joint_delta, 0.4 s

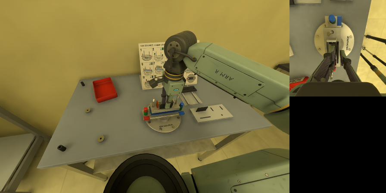R joints 86 109 -61 127 -58 100 -53, 537 -89 983, 0 0 -100, -98 -20 0, 13. Torso joints 598. Base. Head 2 45. Camera 237 2 1330, 70 2 -71, 3 -100 0

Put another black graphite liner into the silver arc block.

R499505509492508507498502 B500500500
